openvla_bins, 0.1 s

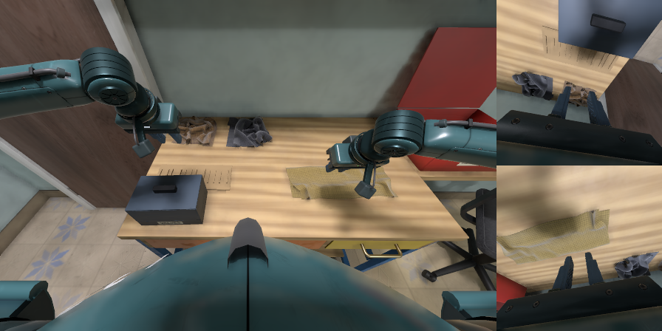R 243 7 489, -1 28 96, -100 1 -1, 24. L -205 -71 460, -1 27 96, -100 1 -1, 32. Base. Head 0 49. Camera 1286, 0 -66 -75

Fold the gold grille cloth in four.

128 128 128 128 128 128 55 128 128 128 128 128 128 74 128 131 128 128 128
